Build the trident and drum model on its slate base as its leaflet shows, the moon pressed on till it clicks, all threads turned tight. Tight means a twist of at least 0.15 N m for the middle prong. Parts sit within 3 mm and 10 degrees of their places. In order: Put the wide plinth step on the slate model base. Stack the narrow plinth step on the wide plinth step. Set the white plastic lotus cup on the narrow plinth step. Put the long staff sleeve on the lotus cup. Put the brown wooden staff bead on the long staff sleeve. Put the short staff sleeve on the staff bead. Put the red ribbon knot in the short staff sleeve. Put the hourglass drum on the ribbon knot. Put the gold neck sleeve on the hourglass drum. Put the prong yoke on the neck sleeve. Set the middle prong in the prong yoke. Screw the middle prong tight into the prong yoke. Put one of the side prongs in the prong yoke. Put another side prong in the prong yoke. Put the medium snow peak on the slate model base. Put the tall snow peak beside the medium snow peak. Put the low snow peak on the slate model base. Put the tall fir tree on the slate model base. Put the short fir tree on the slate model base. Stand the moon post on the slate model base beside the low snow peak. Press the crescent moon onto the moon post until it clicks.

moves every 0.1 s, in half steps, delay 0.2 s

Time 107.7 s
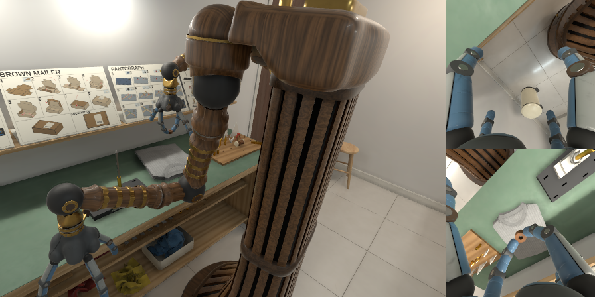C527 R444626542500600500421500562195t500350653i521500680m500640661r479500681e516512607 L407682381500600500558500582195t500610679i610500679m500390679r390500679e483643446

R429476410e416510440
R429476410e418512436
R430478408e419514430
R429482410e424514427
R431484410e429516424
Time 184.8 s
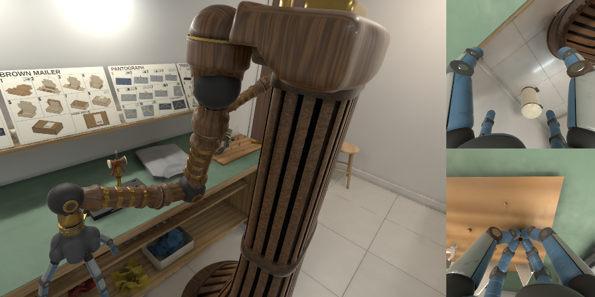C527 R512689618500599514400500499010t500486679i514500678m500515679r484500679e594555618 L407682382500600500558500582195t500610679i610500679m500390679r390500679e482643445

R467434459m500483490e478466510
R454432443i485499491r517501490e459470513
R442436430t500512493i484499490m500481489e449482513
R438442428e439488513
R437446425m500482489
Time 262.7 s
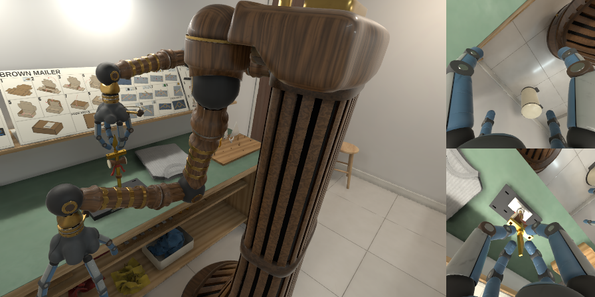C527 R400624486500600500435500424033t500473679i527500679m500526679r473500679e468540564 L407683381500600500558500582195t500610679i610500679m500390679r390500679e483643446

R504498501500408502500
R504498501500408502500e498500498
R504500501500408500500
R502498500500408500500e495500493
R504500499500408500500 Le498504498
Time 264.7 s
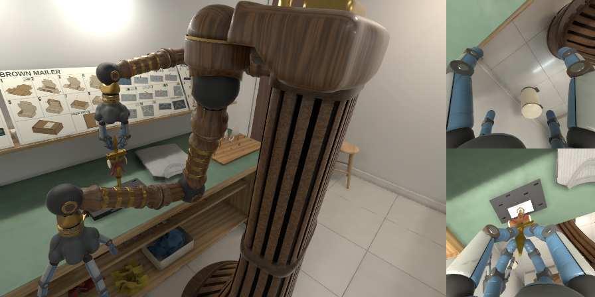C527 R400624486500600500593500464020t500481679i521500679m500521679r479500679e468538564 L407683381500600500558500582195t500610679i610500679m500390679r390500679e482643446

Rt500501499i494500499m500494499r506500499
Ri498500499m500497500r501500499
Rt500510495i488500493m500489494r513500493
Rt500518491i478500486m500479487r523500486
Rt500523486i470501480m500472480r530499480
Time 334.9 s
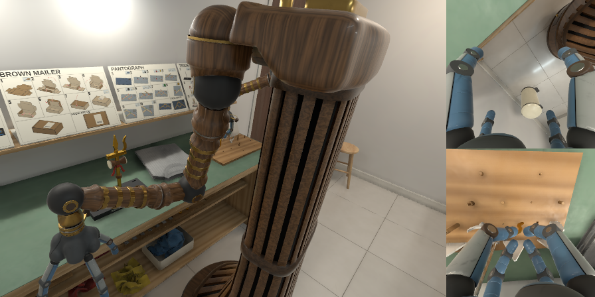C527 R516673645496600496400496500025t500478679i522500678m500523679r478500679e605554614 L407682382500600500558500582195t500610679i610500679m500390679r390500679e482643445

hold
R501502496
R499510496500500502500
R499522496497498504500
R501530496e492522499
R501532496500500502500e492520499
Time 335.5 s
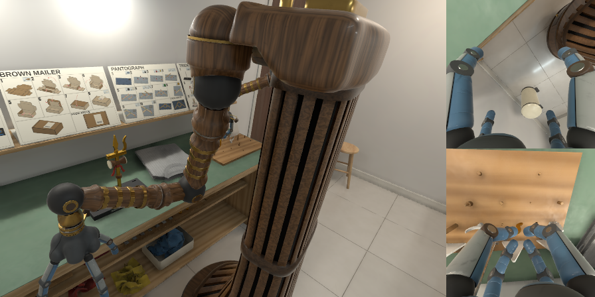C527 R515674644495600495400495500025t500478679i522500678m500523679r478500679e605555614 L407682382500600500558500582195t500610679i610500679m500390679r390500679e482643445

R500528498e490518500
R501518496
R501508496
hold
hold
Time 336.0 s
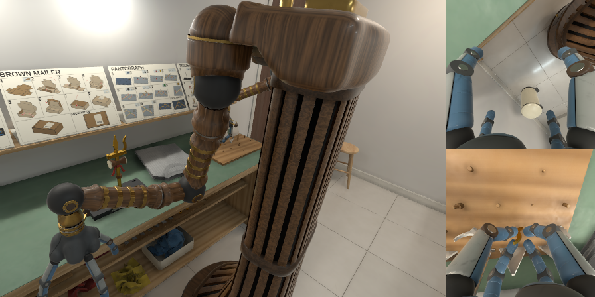C527 R515682644494600494400494499025t500478679i522500678m500523679r478500679e604560614 L407682382500600500558500582195t500610679i610500679m500390679r390500679e482643445

hold
Rt500505500i496500500m500495500r504500500
hold
Rt500505500i496500500m500494500r505500500
Rt500505500i496500500m500494499r505500500
Rt500505500i496500500m500494499r505500500
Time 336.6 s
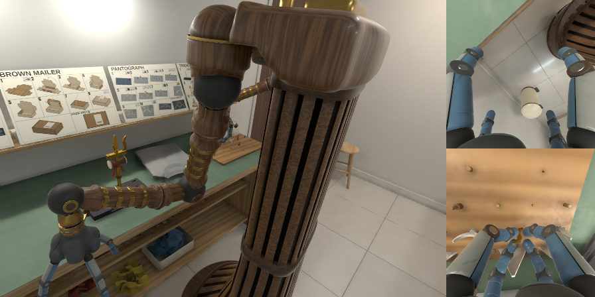C527 R515682644494600494400494500018t500482679i519500679m500520679r480500679e604560614 L407682382500600500558500582195t500610679i610500679m500390679r390500679e482643445

Rt500505500i495500500m500494500r505500500
Rt500501500i495500500m500498500r506500500
Rt500500499i495500500m500500499r500499499
Ri495500500
Rt500505498i496500498m500494498r507500497
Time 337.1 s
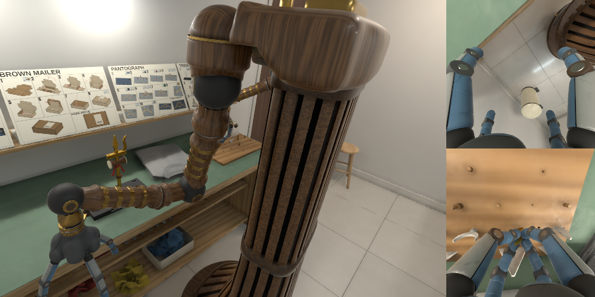C527 R515682644494600494400494500008t500487680i514500679m500514680r485501680e604560614 L407682382500600500558500582195t500610679i610500679m500390679r390500679e482643445

Rt500509496i491500494m500487494r515500494
Rt500511495i488500492m500485493r517500492
Ri487500492
hold
Rt500509495
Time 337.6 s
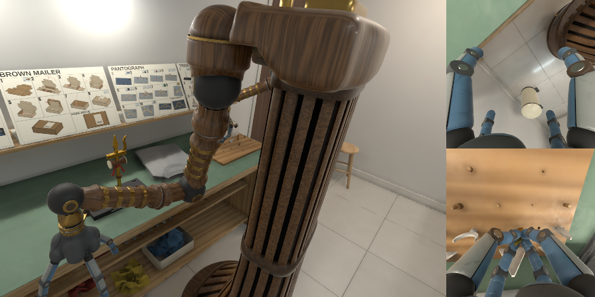C527 R515682644494600494400494500006t500488679i512500679m500513679r487501680e604560614 L407682382500600500558500582195t500610679i610500679m500390679r390500679e482643445

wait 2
R500490498
R499480494500498500500
R491458484500494500500
R483440468502486500500
R471432450502476500500t500510495i487500492m499486492r516499491e494456509
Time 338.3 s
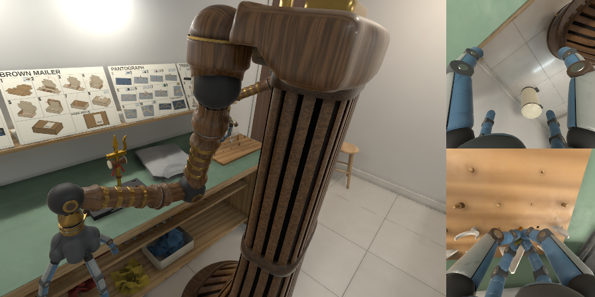C527 R515680644494600494400494498005t500488679i512500679m500513679r487501680e604559614 L407682382500600500558500582195t500610679i610500679m500390679r390500679e482643445

R458434431502468500500e481456513
R449440422502462500500t500511494i485500491m499484491r517499490e475462514
R449448415502458500500t500512492i483500489m499482489r519499488e469466515
R447454413502456500500m499481489r520499488e463470515
R447454413502456502500t500512493e452472516
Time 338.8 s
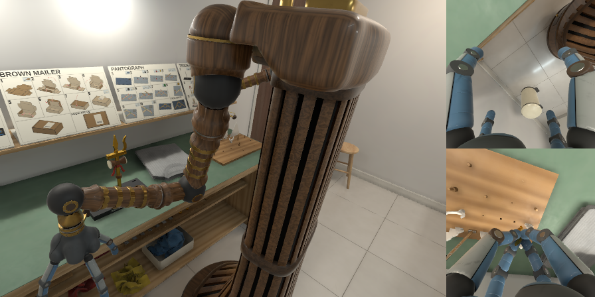C527 R505663627494600495405493471005t500488679i512500679m500513679r487501680e602548616 L407682382500600500558500582195t500610679i610500679m500390679r390500679e482643445

R447456411502456502500t500511494i486500491m499484491r517499490
R445458411502456500500t500512494i484500490m499483490r519499489
R444460408502456500500t500509495i488500493m499487493r514499492
R446460409502456500500e430480514
R445460411502456500500e424480512
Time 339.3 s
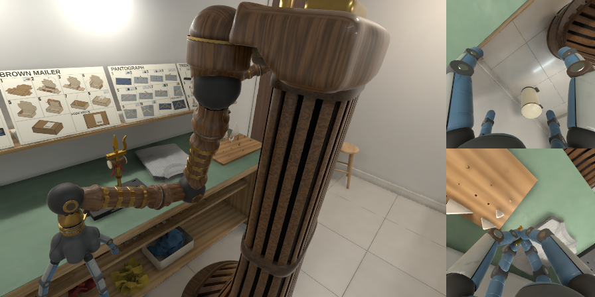C527 R490652604495600496425494434005t500488679i512500679m500512679r487501680e590540620 L407682382500600500558500582195t500610679i610500679m500390679r390500679e482644445

R445462411502456500500t500510495i487500492m499486492r516499491e417478509
R446462409502456500500t500509495i488500493m498487492r515499492e415480507
R444460408502456502500e412482502
R444462408502456500500e407486497 Le500504498
R445464411502456500500e402490492
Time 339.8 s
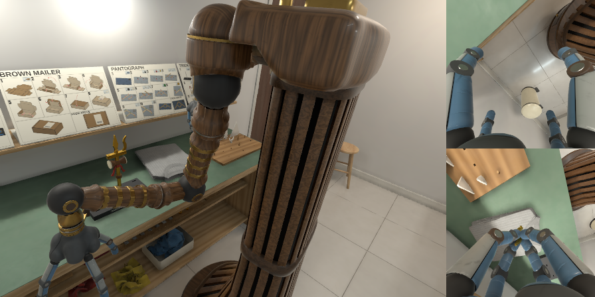C527 R477642582496600497455496411005t500488679i512500679m500512679r487501680e569534622 L407682382500600500558500582195t500610679i610500679m500390679r390500679e482643446

R446462409500456500500e403484488
R446460409500456500500
R445462411502456500500t500510495i487500492m499486492r516499491
R445464411502456502500e402488472
R447464411502456500500t500511494i485500491m499484491r518499490e401484465
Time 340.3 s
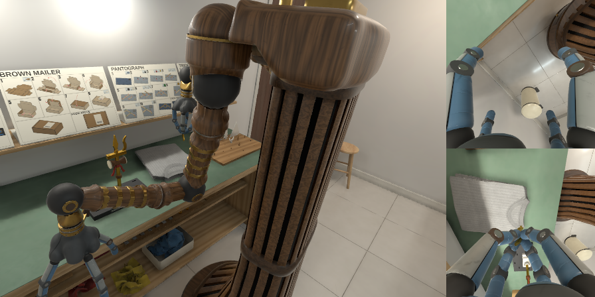C527 R460631555497600497499497400005t500488679i512500679m500513679r487501680e542529619 L407682381500600500558500582195t500610679i610500679m500390679r390500679e483643446

R445462411502456500500t500512493i484500490m499482490r520499488e400488459
R445462411500456500500t500511494i485500491m499484491r518499490e403490454
R445464411500456502500t500512493i484500490m499483490r519499488e411488453
R445466411500456502500i483500489m499482489r520499488
R445464411502456500500
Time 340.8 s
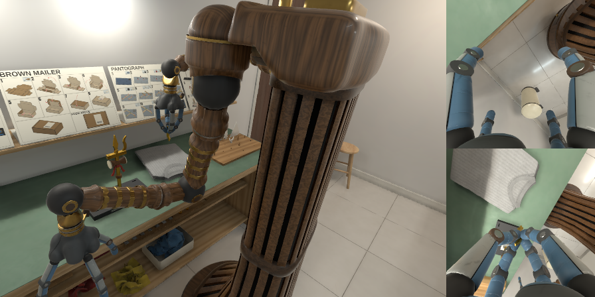C527 R445621531498600498541499409005t500488679i512500679m500512679r487501680e515525609 L407682381500600500558500582195t500610679i610500679m500390679r390500679e483643446

R445464413502456500500e416492438
R443464412500456502500e423488435
R441466414502454502500
R440470416502454500500
R436472417500454500500e431506424
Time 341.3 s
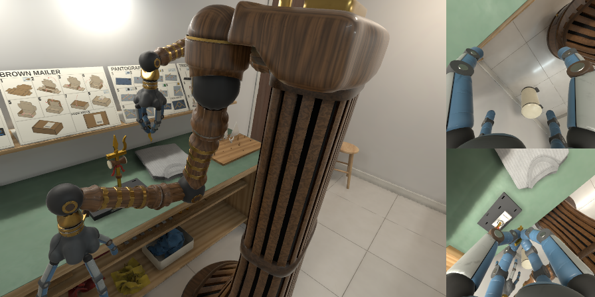C527 R429612507499600499575500434005t500488679i511500678m500512679r487501680e492522592 L407682381500600500558500582195t500610679i610500679m500390679r390500679e483643446

R433476421500454502500e435504421
R428484428502454502500e440504418
R424494437502456502500e446512419
R426506452500460502500e454526428
R430518469500464502500e464530441
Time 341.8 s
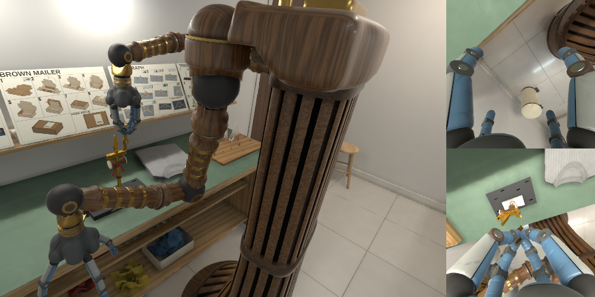C527 R410607485500600500596499472005t500488679i511500678m500512679r487501680e473523570 L407683381500600500558500582195t500610679i610500679m500390679r390500679e483643446

R446530486500472502500e477526457
R464532499499482504500
R479528504499490504500
R489520506
R497512504502498502500t499511494i486500492m498484491r517498490
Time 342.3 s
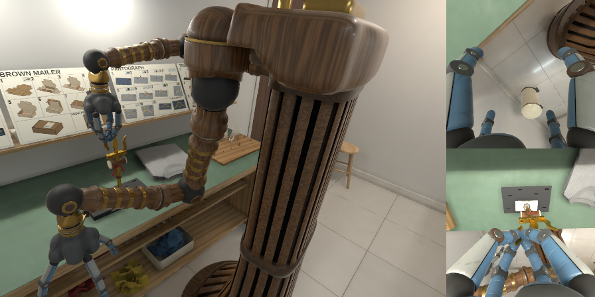C527 R394613479501600500600499499005t500488679i511500678m500512679r487501680e464529555 L407683381500600500558500582195t500610679i610500679m500390679r390500679e483644446

R502504502t499509495i489500493m498487493r515498492
Rt499509495
Rt499509495i488500493r515498491
Rt499509495
hold
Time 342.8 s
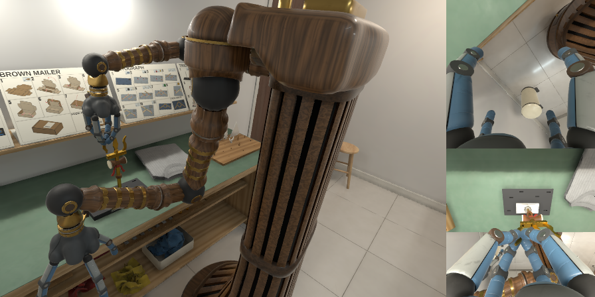C527 R393616479500600500600500501005t500488679i512500678m500513679r486501680e464531554 L407683381500600500558500582195t500610679i610500679m500390679r390500679e483644445

hold
hold
R504498501
R506498503
hold
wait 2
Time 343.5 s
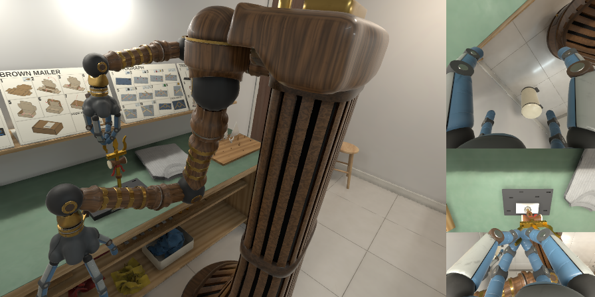C527 R393616480500600500600500501005t500488679i512500678m500513679r487501680e464531555 L407683381500600500558500582195t500610679i610500679m500390679r390500679e482644445

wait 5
R504498501501496496500
R504496501501494492500
R504496499502494490500
R504496499501494492500
R504498501501496496500
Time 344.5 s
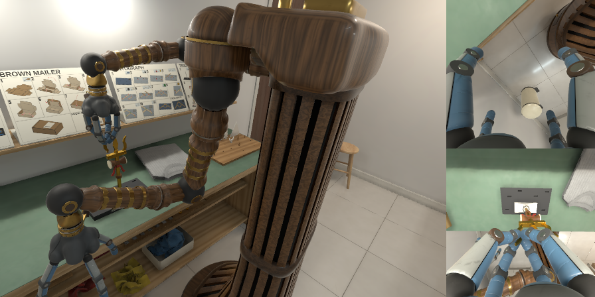C527 R393615480504600501600496503005t500488679i512500678m500513679r487501680e463532553 L407682381500600500558500582195t500610679i610500679m500390679r390500679e483644445

R504498501
hold
Rt499509495i489499494m499487492r516499491
hold
hold
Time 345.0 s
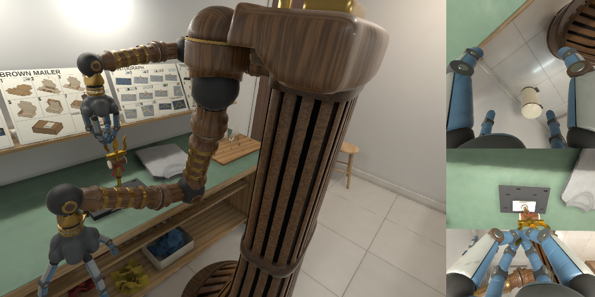C527 R393615480507600502600493506005t500488679i512500678m500513679r487501680e462532551 L407682381500600500558500582195t500610679i610500679m500390679r390500679e483644445

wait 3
R504500501
R504504503502502500500
R502510502
R502514500500502502500
R504516501
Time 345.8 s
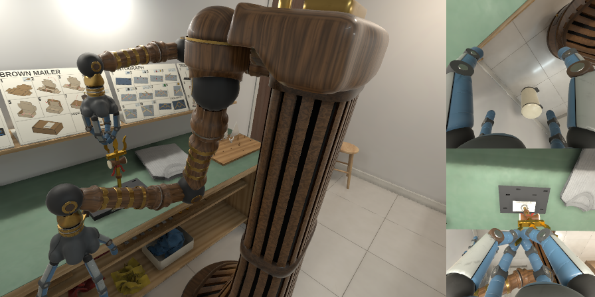C527 R393616480507600502600493505005t500488679i512500679m500513679r487501680e462532551 L407682381500600500558500582195t500610679i610500679m500390679r390500679e482644445

R506514503
R504510503t499509495r516498491e497504495
R504506501t499509495
R504502501t499510495
Rt499510495m499487493
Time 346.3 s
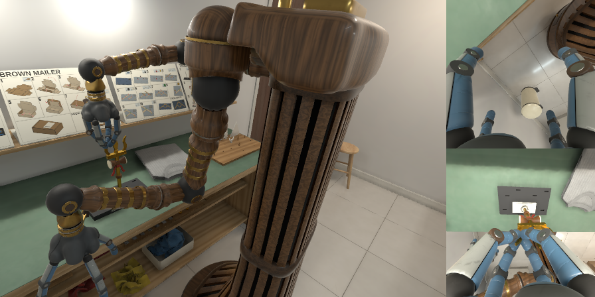C527 R393620480506600502600494504005t500488679i512500679m500513679r487501680e462534551 L407682381500600500558500582195t500610679i610500679m500390679r390500679e483643446

Rt499510495
Rt499510494i489500493
hold
hold
Rt499505498i494500497m499493497r508499496
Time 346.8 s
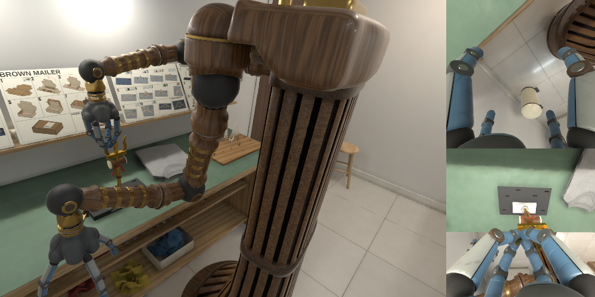C527 R393621480506600502600494504005t500488680i512500679m500513679r487501680e462534552 L407683381500600500558500582195t500610679i610500679m500390679r390500679e483642446

Rt500500501i500500501m500499500r501500500
Rt500499500i501500500m500501500r499500500
Rt500499499i501500499m500501499r499500499
Rt500498499i502500499m500502499r498500499
Rt500497500i503500500m500503500r498500500
Rt500491500i508500501m500508500r492500500
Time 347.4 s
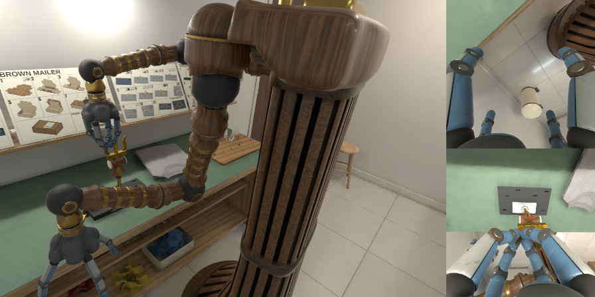C527 R393621480506600502600494504009t500486680i513500679m500514680r485501680e462534552 L407683381500600500558500582195t500610679i610500679m500390679r390500679e483642446

Rt500493499r493499499
Ri506500500r495499499
Rm500502500
hold
hold
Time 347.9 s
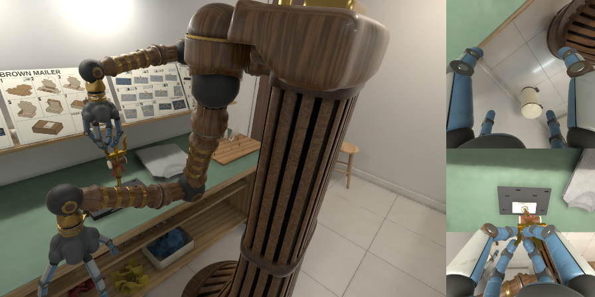C527 R393621480506600502600494504024t500478679i521500679m500522679r478500679e462534552 L407683381500600500558500582195t500610679i610500679m500390679r390500679e483642446

R504486501t500498500i502500500m500502500r499500500
R506472501500502500500
R510452510500506500500r499500500
R518438522502510500500e514462523
R532440545502522502500e524456545
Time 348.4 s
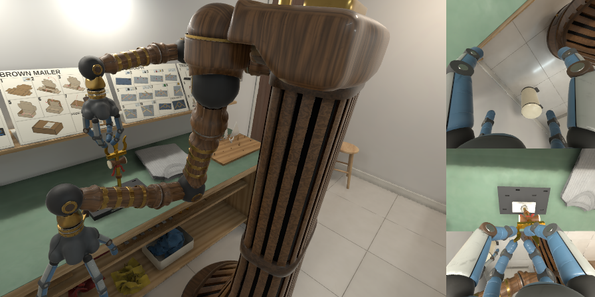C527 R394617480506600502600494503028t500476678i524500679m500524679r477500679e463533552 L407683381500600500558500582195t500610679i610500679m500390679r390500679e483642446

R549454564502532502500e536468568
R558472582502540500500e546476580
R563494587502544500500e552482581
R565508589502546500500e558492582
R565516589502546500500e561496578
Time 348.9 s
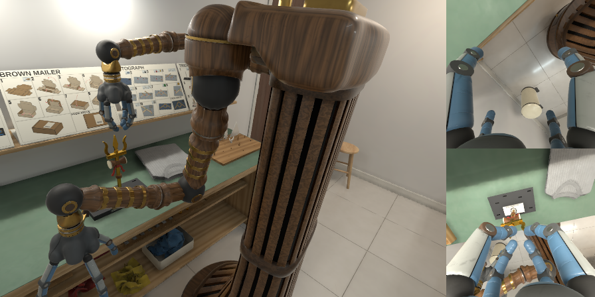C527 R404605496504600502597496476029t500476678i524500679m500524679r476500679e471523567 L407682381500600500558500582195t500610679i610500679m500390679r390500679e483643446

R563522589502546500500e563500575
R563524587504546503500e565502569
R563528587504546503500e567504565
R563530587502546502500e574504564
R563530589500546500500e576504561
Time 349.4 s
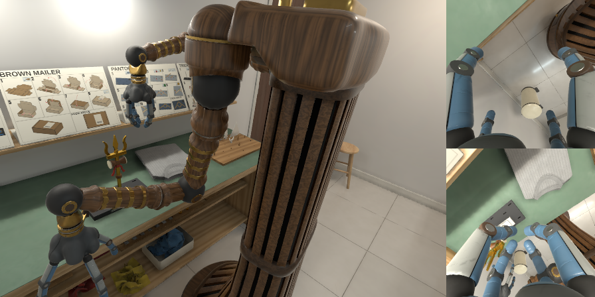C527 R419610518503600503580500440029t500476678i524500679m500524679r476500679e489521589 L407683381500600500558500582195t500610679i610500679m500390679r390500679e483643445

R561530587502546500500
R561532587502546502500
R562532585502544502500e579512547
R560532584502544502500e578508541
R560532584502546502500e581508537
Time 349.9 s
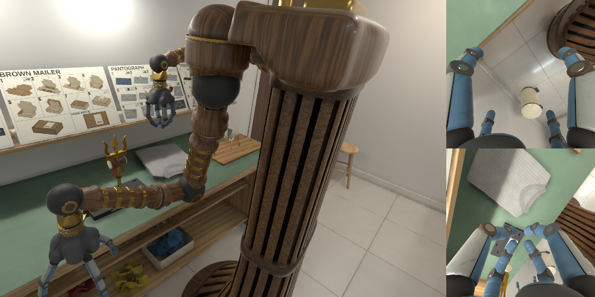C527 R437620544501600503543502410029t500476678i524500679m500524679r476500679e510522606 L407682381500600500558500582195t500610679i610500679m500390679r390500679e483643445

R560532584501546504500e587514536
R561532587502544502500e588514532
R560534584502544502500e586512528
R560534584502546502500e582512521
R560532582501546504500e584516518
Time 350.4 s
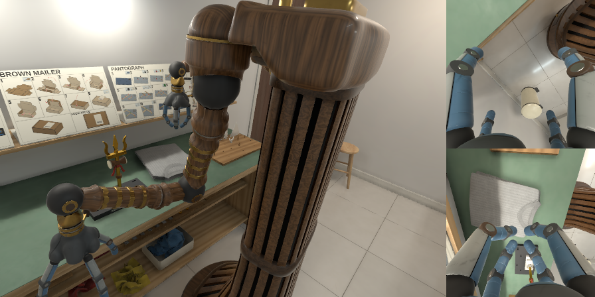C527 R453629568500600504501504400029t500476678i524500679m500524679r476500679e534525617 L407682381500600500558500582195t500610679i610500679m500390679r390500679e482643445

R560532584501544504500e583518513
R560534584501544504500e583516511
R558534584500546502500 Le500498502
R558532584499546504500
R558534582501544504500e575526500
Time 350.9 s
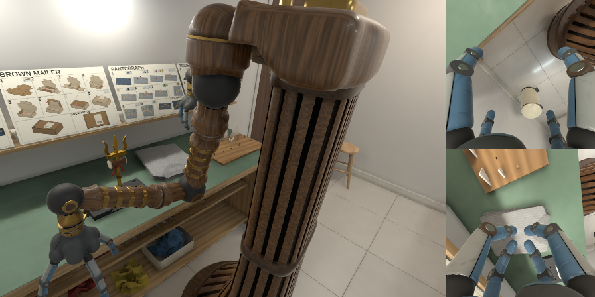C527 R468639592498600504459503409029t500476678i524500679m500524679r476500679e558529622 L407682382500600500558500582195t500610679i610500679m500390679r390500679e483643446

R558532584501544504500e570518497
R558534584501544504500e562522495 Le500498500
R556532584502544502500e558524494
R556534584499544504500e554524492
R554538583499544504500
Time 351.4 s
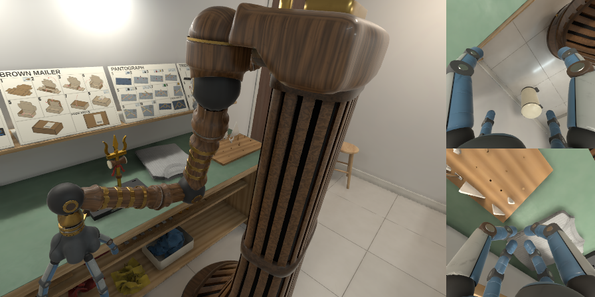C527 R484648616496600505425501434029t500476678i524500679m500524679r476500679e580535622 L407682382500600500558500582195t500610679i610500679m500390679r390500679e482644445

R553536585501544504500
R549536584501542504500
R547538586499542504500e524532492
R544540583499540504500
R537540576501534504500
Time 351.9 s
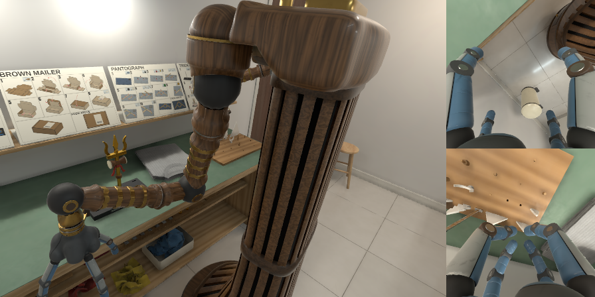C527 R498659640495600505405497470029t500476678i524500679m500524679r476500679e594543619 L407682382500600500558500582195t500610679i610500679m500390679r390500679e482643446

R527538562502528502500
R520534546502520500500
R513526529502512500500e490520500
R507518516502508500500e492510501
R503508507
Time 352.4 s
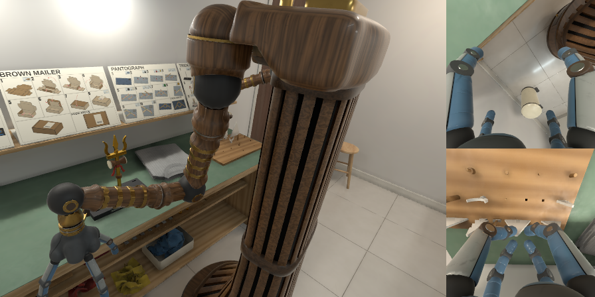C527 R506670658494600505400494497029t500476678i524500679m500524679r476500679e596553617 L407682382500600500558500582195t500610679i610500679m500390679r390500679e482643445

R500502500
hold
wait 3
R499496496
R497496495
hold
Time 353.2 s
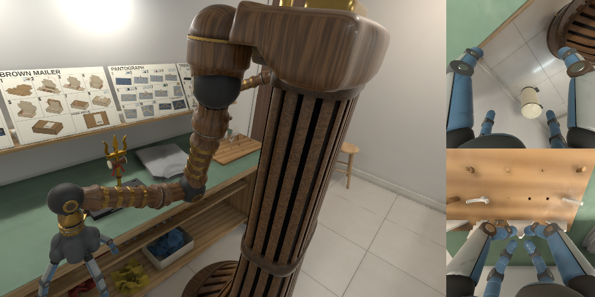C527 R506673660494600506400494499029t500476678i524500679m500524679r476500679e595554617 L407682382500600500558500582195t500610679i610500679m500390679r390500679e482643445

hold
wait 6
R500504498
R502510498
R502522498
R502532498
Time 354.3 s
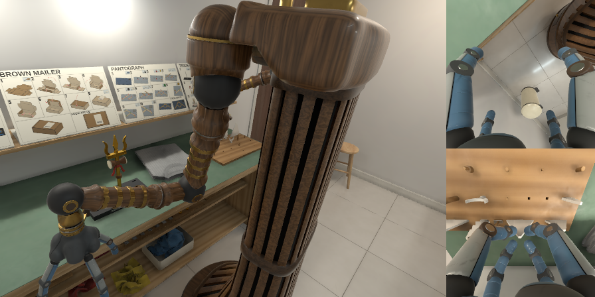C527 R506673660494600506400494499029t500476678i524500679m500524679r476500679e595555617 L407682382500600500558500582195t500610679i610500679m500390679r390500679e482643445

R500536498
R500530498
R501520496
R500508498e492504501
R500500498e491498502
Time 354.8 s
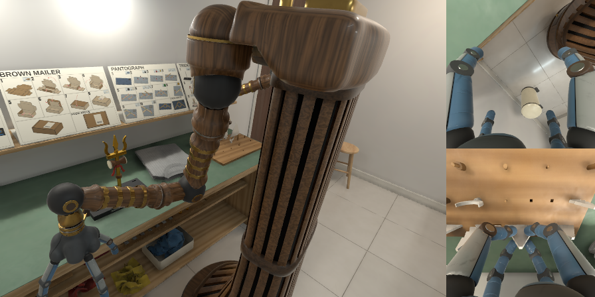C527 R506681660494600506400494499029t500476678i524500679m500524679r476500679e593561617 L407682382500600500558500582195t500610679i610500679m500390679r390500679e482643445

hold
hold
hold
R502498498t500502500i498500500m500497500r503500500
Rt500504500i495500500m500494500r505500500
Rt500504500r505500500
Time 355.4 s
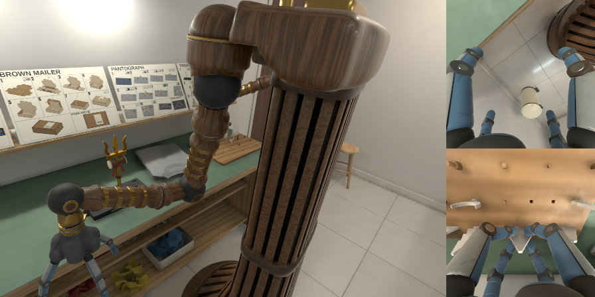C527 R506683660494600506400494499029t500476678i524500679m500524679r476500679e593561617 L407682382500600500558500582195t500610679i610500679m500390679r390500679e482643445

Rt500504500i495500500m500494499r505500500
Rt500504500i495500500m500494499r505500500
Rt500504500i495500500m500494500r505500500
Rt500504500i495500500m500495500r506500500
Rt500501500i498500499m500498499r502500499
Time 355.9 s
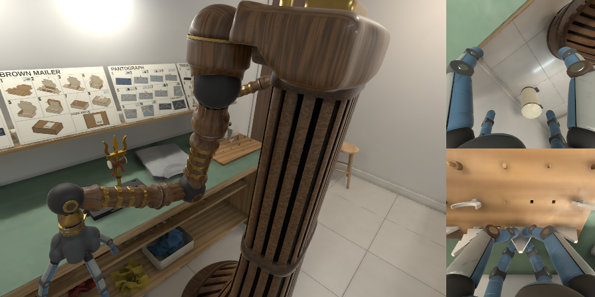C527 R506683660494600506400494499016t500481679i518500679m500517679r482500679e593561617 L407682382500600500558500582195t500610679i610500679m500390679r390500679e482643445

Rt500504497i492501495m501492495r508500495
Rt500509494i486501491m501486491r514499491
Rt500511493i483501489m501483489r517499489
Ri485502491m502484490
Ri488505493r515497491
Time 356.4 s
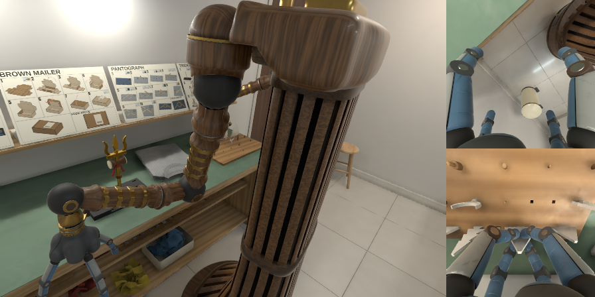C527 R506683660494600506400494499008t500485677i513498677m499513678r487501678e593561617 L407682382500600500558500582195t500610679i610500679m500390679r390500679e482643445

hold
Rr515496491
R500494498i488506493
R499486496
R496474491
R487452471
R473436446i488507493r515495491e503462507
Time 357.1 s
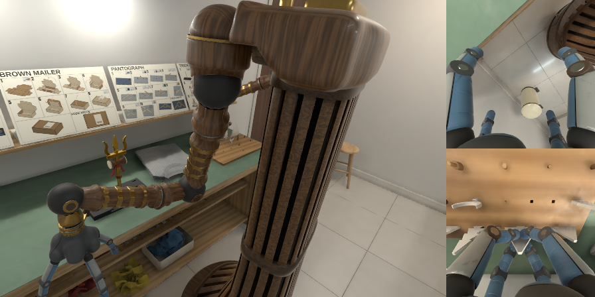C527 R506682660494600506400494499007t500486677i512497677m499512678r487501678e593560617 L407682382500600500558500582195t500610679i610500679m500390679r390500679e482643445

R460436421e492462509
R449444403e484466509
R443456392i489508494m503484491r515494491e474478509
R443464388e464490510
R446472386e460498509
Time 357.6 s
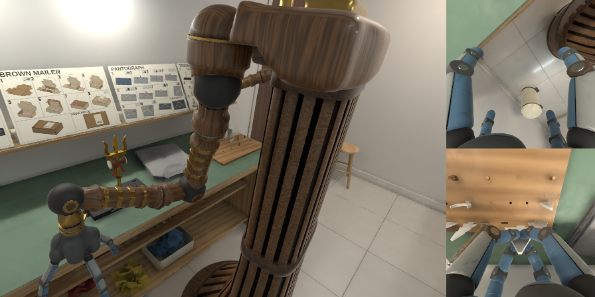C527 R498667644494600507400494499007t500486677i512498677m499512678r487501678e593551618 L407682382500600500558500582195t500610679i610500679m500390679r390500679e482643445

R448476383i488509493m504484490r515493491e451500509
R449478381e450504509
R451480381e442510508
R451484379i489510494e432516506
R451484379e426516505
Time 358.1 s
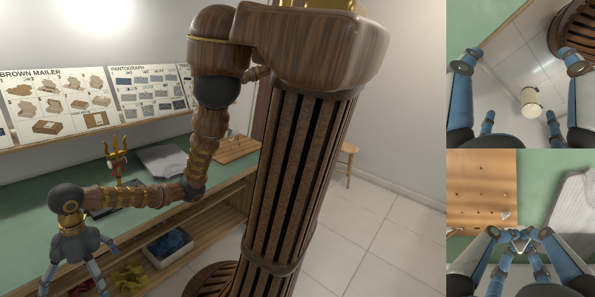C527 R485661617494600507400494499007t500486677i512498677m499512678r487501678e583549621 L407682382500600500558500582195t500610679i610500679m500390679r390500679e482643446

R453484379e420518502
R453486381i489511494r515492491e415520499
R453486379e408524493
R453486379e403526488
R453488379e398530481
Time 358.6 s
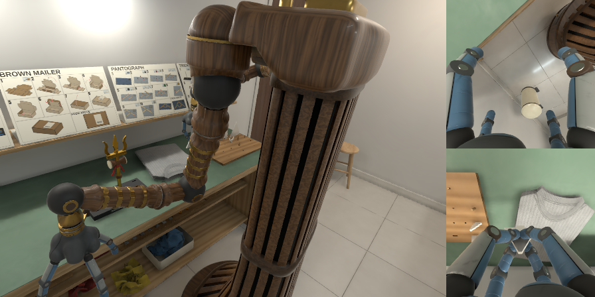C527 R470656581494600507400494499007t500486677i512498677m499512678r487501678e563554621 L407682382500600500558500582195t500610679i610500679m500390679r390500679e482643446

R453488379t499509495i489511493r515491490e391528474
R453488379e392524470
R453488381498500502500e390524459
R453490381e389524451
R453488381t499509495m505484489r515490490e389522443
